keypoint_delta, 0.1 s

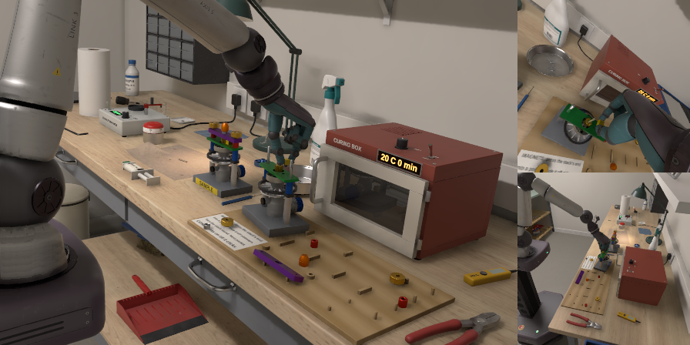R 75 300 1029, 0 100 0, 90 0 43, 1, tips 15 36 124, 16 58 126, 7 46 63, -10 43 55, -22 42 50. Base. Camera 456, 2 31 95, 100 -7 0

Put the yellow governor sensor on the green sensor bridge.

R500503500504500502496499498t501512496i502487496m500500500r500500500l500500500
